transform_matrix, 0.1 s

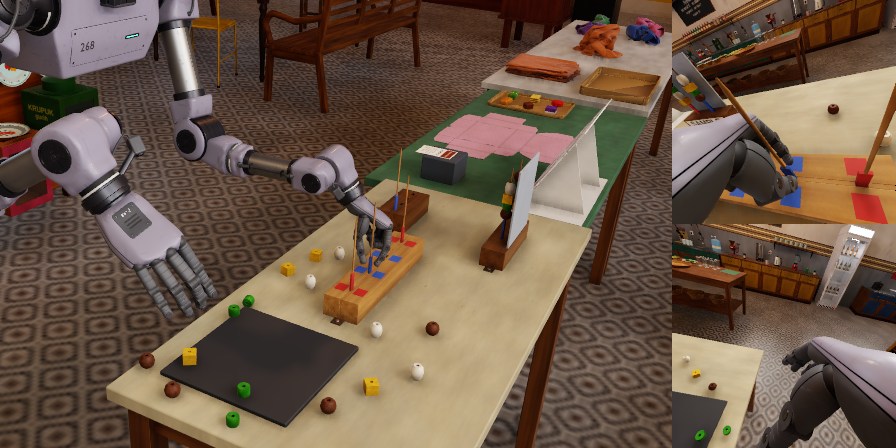R 550 -401 334, 4 37 -93, 97 -23 -6, 96, tips 15 -12 123, 26 105 124, 5 106 125, -16 106 122, -40 102 103. L 565 235 83, 7 -25 -97, -87 -49 6, 5, tips 15 -32 124, 22 -61 126, 5 -43 71, -11 -41 63, -27 -38 56. Base. Camera 1137 -1116 857, -40 81 -43, 88 46 6
right matrix: 0.237 0.971 0.036 0.550 0.899 -0.233 0.372 -0.401 0.369 -0.056 -0.928 0.334; gripper: 0.096; thumb: 0.015 -0.012 0.123; index: 0.026 0.105 0.124; middle: 0.005 0.106 0.125; ring: -0.016 0.106 0.122; little: -0.040 0.102 0.103
left matrix: 0.488 -0.870 0.068 0.565 -0.837 -0.489 -0.247 0.235 0.248 0.064 -0.967 0.083; gripper: 0.005; thumb: 0.015 -0.032 0.124; index: 0.022 -0.061 0.126; middle: 0.005 -0.043 0.071; ring: -0.011 -0.041 0.063; little: -0.027 -0.038 0.056
base: 0.000 0.000 0.000

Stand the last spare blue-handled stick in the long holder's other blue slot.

right matrix: 0.237 0.971 0.036 0.549 0.899 -0.233 0.372 -0.401 0.369 -0.056 -0.928 0.334
left matrix: 0.488 -0.870 0.068 0.563 -0.837 -0.489 -0.247 0.238 0.248 0.064 -0.967 0.097; gripper: 0.008; thumb: 0.015 -0.030 0.124; index: 0.022 -0.063 0.126; middle: 0.005 -0.043 0.073; ring: -0.012 -0.040 0.065; little: -0.027 -0.038 0.058
